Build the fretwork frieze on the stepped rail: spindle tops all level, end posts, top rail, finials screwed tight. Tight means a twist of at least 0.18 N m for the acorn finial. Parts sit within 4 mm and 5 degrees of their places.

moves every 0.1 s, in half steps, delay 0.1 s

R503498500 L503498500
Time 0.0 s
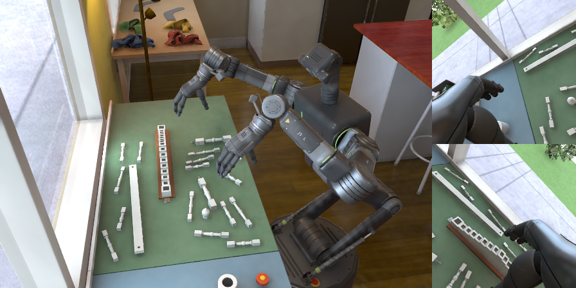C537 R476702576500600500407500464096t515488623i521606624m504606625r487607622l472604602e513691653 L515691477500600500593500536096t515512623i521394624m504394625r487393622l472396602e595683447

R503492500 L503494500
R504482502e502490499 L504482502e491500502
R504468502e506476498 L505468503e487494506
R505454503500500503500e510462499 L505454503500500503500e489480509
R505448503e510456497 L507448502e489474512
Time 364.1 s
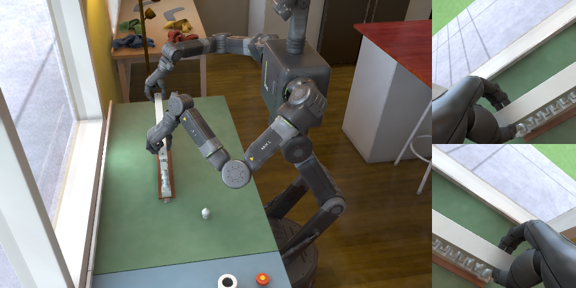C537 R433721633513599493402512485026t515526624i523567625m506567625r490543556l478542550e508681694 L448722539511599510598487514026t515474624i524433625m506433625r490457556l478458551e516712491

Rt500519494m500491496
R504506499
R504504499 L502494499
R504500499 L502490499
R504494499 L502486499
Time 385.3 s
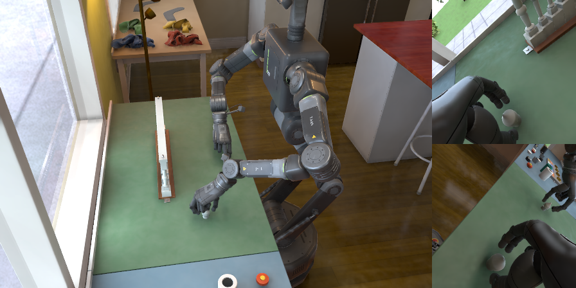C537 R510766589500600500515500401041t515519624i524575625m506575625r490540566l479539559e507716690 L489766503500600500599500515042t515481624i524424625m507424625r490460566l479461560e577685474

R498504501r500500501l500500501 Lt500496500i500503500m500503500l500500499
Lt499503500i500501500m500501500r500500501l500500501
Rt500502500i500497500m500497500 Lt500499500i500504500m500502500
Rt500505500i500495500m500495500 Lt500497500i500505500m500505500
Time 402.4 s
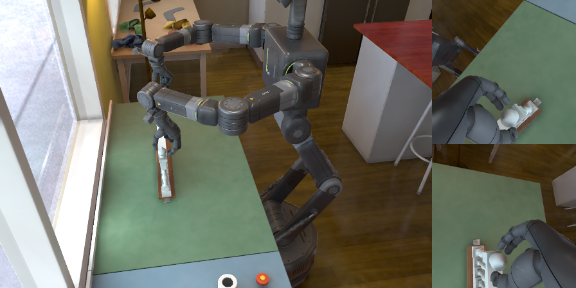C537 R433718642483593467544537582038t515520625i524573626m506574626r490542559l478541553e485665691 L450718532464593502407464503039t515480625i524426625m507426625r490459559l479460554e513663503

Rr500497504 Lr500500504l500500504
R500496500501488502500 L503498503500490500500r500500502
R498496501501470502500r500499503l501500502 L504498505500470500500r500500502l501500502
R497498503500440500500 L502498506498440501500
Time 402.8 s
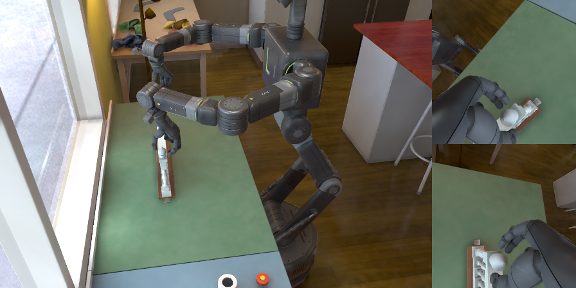C537 R433718642484593466540537584041t515519625i524575626m506575626r490539563l478539557e485665691 L450718532464593500407464500041t515481625i524426625m507425625r490460565l478461558e513663503

R496498501500414500500r500501501l500500502 L501498507498412501500
R493498501500394500500r500501501 L499498508500394500500e502506499
R493496501498386501500r500501501e508488522 L498498510500388500500
R493498498500384500500r500501501 L498498507500386500500
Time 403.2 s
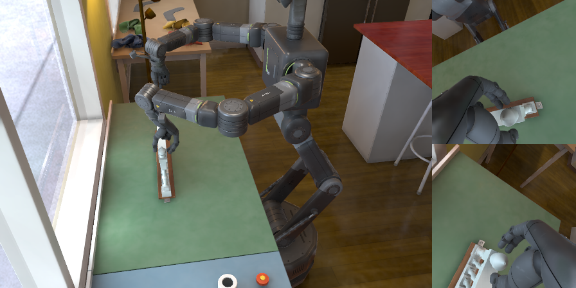C537 R432718642504593463490537592041t515519625i524575626m506575626r490540565l478539559e486664693 L450718533469593480421463451041t515481625i524426625m507425625r490460566l479461559e513665504

R495496497500384500500 L495498507500384500500
R496498493500384500500r500500501e510492521 L494498502500384500500
R496498493500386500500 L493496501500384500500e516504481
R498498491498386501500 L493498501498386501500
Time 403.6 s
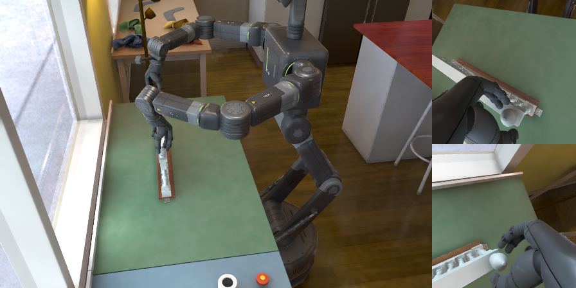C537 R432718642529593475430538561041t515519625i524575626m506575626r490540566l478539559e488662698 L449718533491593464475463411041t515481625i524426625m507425625r490460566l479461559e515666501

R498494491498386501500 L493496501498384501500
R502498493500384500500 L494500500500384500500e519496479
R504498492500384500500 L495498497500384500500
R505498490500384500500 L495496494500386500500
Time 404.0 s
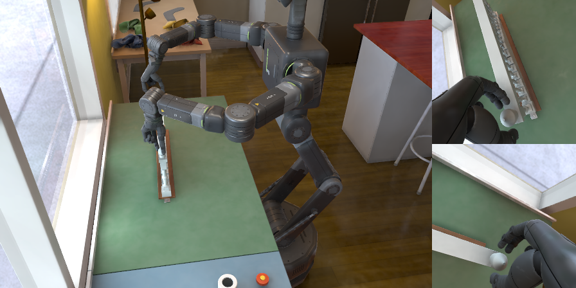C537 R432717641538592501408538498041t515519625i524575626m506575626r490540566l478539559e489662700 L449718533518593467542462417041t515481625i524426625m507425625r490460566l479461559e518666498

R506500492498384501500 L496498493500386500500e511488485
R506496492498384501500 L496498493500384500500
R508498494498384501500 L498498491498382501500
R510496494500384500500e490504479 L501498492500384500500
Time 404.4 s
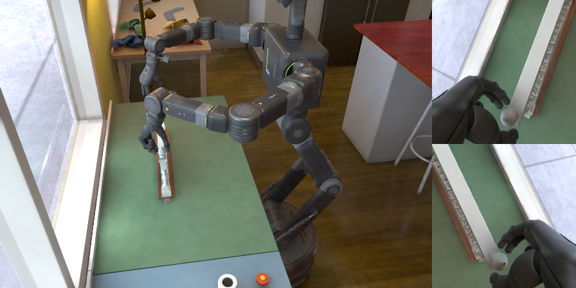C537 R432717640527593526433538436041t515519625i524575626m506575626r490540566l478539559e489664700 L448718532536592487586462467041t515481625i524426625m507425625r490460566l479461559e521663494

R513498497500384500500e489502478 L504496492500384500500
R512496498500384500500e489502475 L504498492500386500500
R511498501500384500500e490508472 L506498492499384498500
R510498502500384500500e487502469 L506498492499384498500
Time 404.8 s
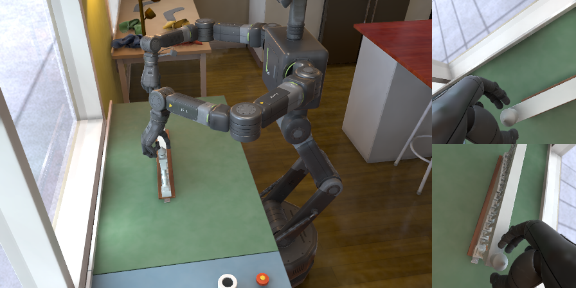C537 R433717640503593538494538408041t515519625i524575626m506575626r490540566l478539559e487665696 L448718531535592514586462534041t515481625i524426625m507425625r490460566l479461559e522662493

R511498504498384501500 L508496494499384498500
R510500505500386500500 L509500495497386500500
R511496507500386500500 L510496497498386501500e480496520
R509496508500386500500 L512498498498384501500
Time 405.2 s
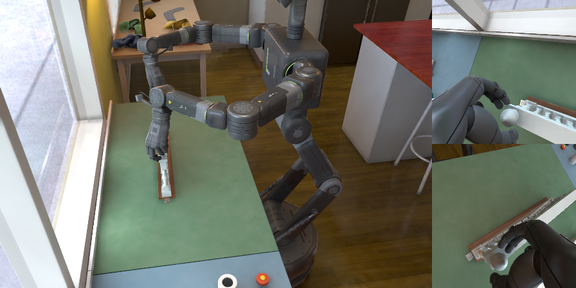C537 R433717640477593529558538428041t515519625i524575626m506575626r490540566l478539559e486666692 L449718531517593534540462584041t515481625i524426625m507425625r490460566l479461559e520662495

R508498509500384500500e493490482 L513498500500384500500
R505498509500384500500t500506500i500494500m500494500 L513498502500384500500t500494500i500506500m500506500
R503498510500384500500t500511500i500489500m500489500 L511498504499384498500t500489500i500511500m500511500
R502498509500396500500t500505499i499497499m500497499r500500499 L510498505499396498500t500495499i500502499m500502499
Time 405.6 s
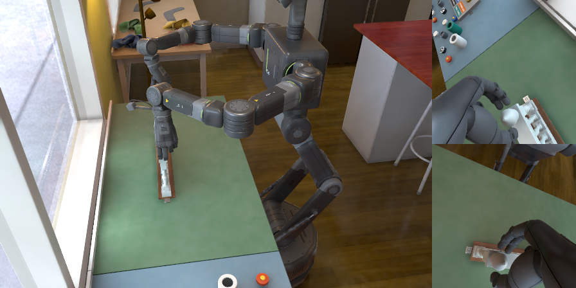C537 R434717641463593506592538486034t515522625i524571626m506571626r490540566l478539559e484664689 L450718531489593536473462589034t515478625i524429626m507428625r490460566l479461559e517662498

R501498507500414500500t500501500i499498500m500498500r499500500 L507498505500414500500t500499500i500501500m500501500e484504519
R501498504500444500500t500504500i500496500m500496500 L505498503500444500500m500501500e489498512
R503498503500472500500t500504500i500497500m500497500r500501500 L504498502500472500500t500495499i500504500m500504500r500500499l500500499
R501498502t500501500m500498500 Lt500491498i499505499m500505499r500500497l500500497
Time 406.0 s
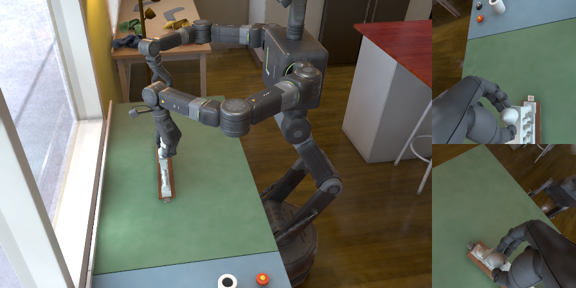C537 R434717641465593487587537532024t515527625i524566626m506566626r490540566l478539559e484664688 L450718531474593526433463565028t515475625i524432625m507432625r490460566l479461559e515663501

Rt500504499i500498500m500498499 Lt500499500i500501500m500503500r500500501l500500501
Rt501509498i500496499m500496498r500500498l501501498 Lt500497499i500502499m500502499r500500501l500500501
Rr500500497 Lt501492498i500504499m500503498r500499498l500499499
Ri499496499m500496499r500500497l501500497 Lr500500497l501500497
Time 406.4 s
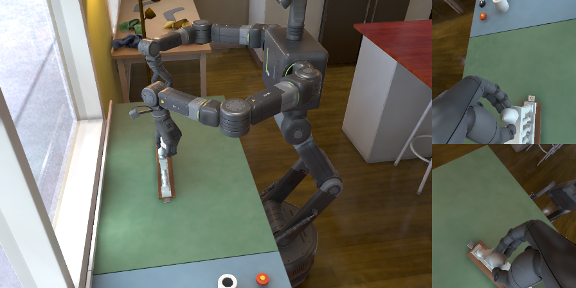C537 R433717641465593487587537533022t515528624i524565625m506565625r490541565l479539558e484664688 L450718531474593526432463564025t515474624i524434625m507434625r490460566l478461559e515663501

R503498500500512500500r500500497l500500498e499496496 L502496499500510500500r500500497l501499497
R503498497500530500500r500500497l500500498 L500498497500530500500t501493499r500500497l501499498
R503498495500558500500r500500497l500501498 L497498497500560500500l501499498
R504500492500586500500 L497500497501588502500i499504499m499503500r500500497l500500498
